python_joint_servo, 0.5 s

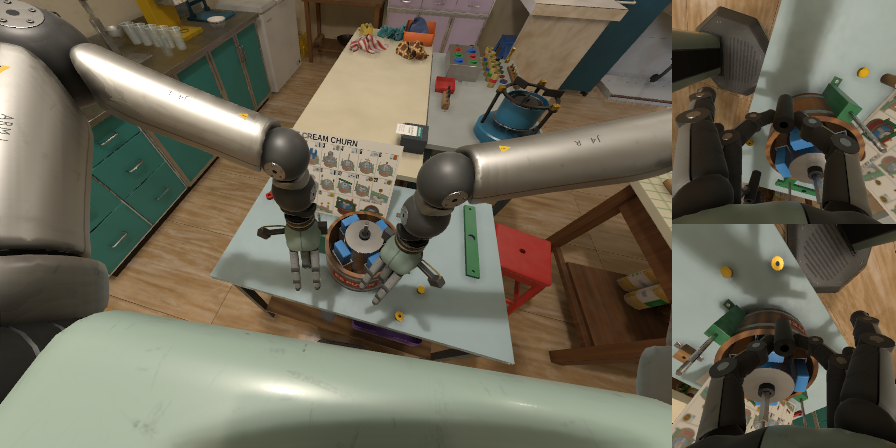R joints 103 28 -109 132 -71 2 53, 356 -96 205, -3 3 -100, -75 66 4, 16, tips 0 -17 144, 23 80 145, 0 16 146, -23 80 145. L joints 109 30 -116 131 -66 5 18, 370 119 210, -5 -1 -100, 98 19 -5, 16, tips 0 18 144, 23 -81 144, 0 -15 146, -23 -81 144. Torso joints 762. Base. Camera 125 11 736, 55 8 -83, 14 -99 0
right.servo_j([1.806, 0.493, -1.910, 2.305, -1.233, 0.028, 0.928])
right.gripper.move(0.016)
right.move_thumb(0.000, -0.017, 0.144)
right.move_index(0.023, 0.080, 0.145)
right.move_middle(0.000, 0.016, 0.146)
right.move_ring(-0.023, 0.080, 0.145)
left.servo_j([1.909, 0.524, -2.021, 2.280, -1.155, 0.092, 0.322])
left.gripper.move(0.016)
left.move_thumb(0.000, 0.018, 0.144)
left.move_index(0.023, -0.081, 0.144)
left.move_middle(0.000, -0.015, 0.146)
left.move_ring(-0.023, -0.081, 0.144)
torso.move(0.762)
base.move(0.000, 0.000, 0.000)

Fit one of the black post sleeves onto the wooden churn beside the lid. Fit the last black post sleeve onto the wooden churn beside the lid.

right.servo_j([2.016, 0.614, -1.965, 2.142, -1.242, 0.270, 0.588])
right.gripper.move(0.001)
right.move_thumb(0.000, 0.004, 0.134)
right.move_index(0.023, 0.079, 0.145)
right.move_middle(0.000, -0.015, 0.129)
right.move_ring(-0.023, 0.079, 0.145)
left.servo_j([2.032, 0.490, -2.001, 2.001, -1.213, 0.338, 0.045])
left.gripper.move(0.001)
left.move_thumb(0.000, -0.003, 0.135)
left.move_index(0.023, -0.080, 0.144)
left.move_middle(0.000, 0.016, 0.129)
left.move_ring(-0.023, -0.077, 0.146)
